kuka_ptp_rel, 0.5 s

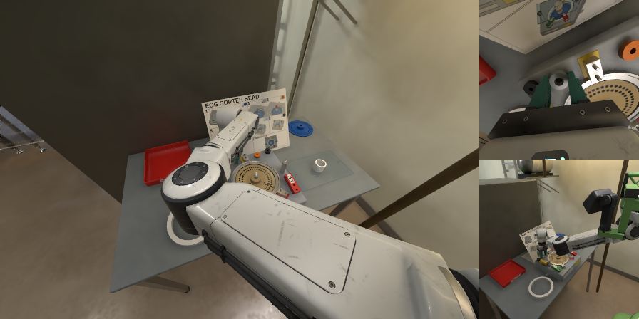R joints -29 72 99 80 106 79 -27, 925 -60 910, 0 0 -100, -45 -89 1, 35. Torso joints 524. Base. Camera 509 154 1443, 57 -35 -75, -52 -85 0

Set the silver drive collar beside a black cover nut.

PTP_REL {A1 0.35, A2 -0.36, A3 0.15, A4 -0.94, A5 -0.05, A6 -0.34, A7 0.50}
GRIP(45.2)
